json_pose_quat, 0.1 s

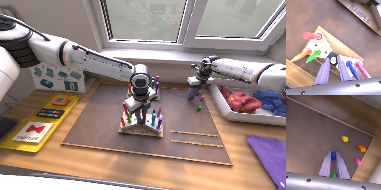R 610 -277 38, 0 0 -100, 24 -97 0, 15. L 401 39 85, -1 0 -100, 70 -72 0, 25. Base. Camera 150 8 528, 68 6 -73, 9 -100 0
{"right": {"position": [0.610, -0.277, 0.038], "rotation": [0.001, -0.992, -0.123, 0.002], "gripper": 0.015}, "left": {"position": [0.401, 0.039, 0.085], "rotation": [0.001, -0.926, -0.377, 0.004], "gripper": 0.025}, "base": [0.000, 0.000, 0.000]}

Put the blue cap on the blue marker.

{"right": {"position": [0.609, -0.276, 0.065], "gripper": 0.007}, "left": {"position": [0.401, 0.041, 0.115], "rotation": [0.001, -0.924, -0.381, 0.004]}}
